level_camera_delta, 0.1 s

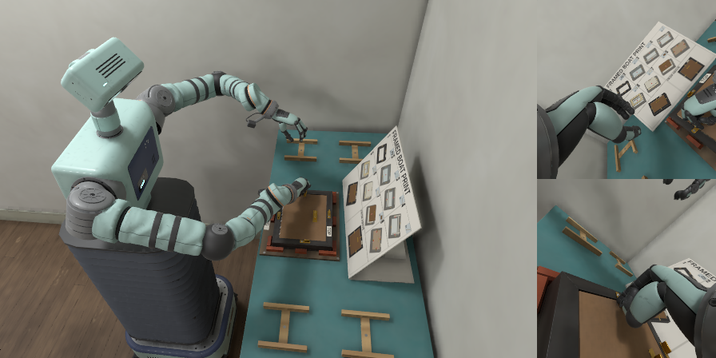R 80 974 911, 28 91 31, 62 -42 66, 0, tips 18 37 68, 15 37 103, 5 37 63. L 58 795 995, 32 94 -9, -91 34 25, 21, tips 13 -22 104, 20 -56 106, 6 -56 105. Base. Camera 1017, -3 70 71, 100 4 0

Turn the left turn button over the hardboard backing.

R496491497500501500500t501500500i498509503m500500500 L501500499500500500500t500500500m500500500 B500500500
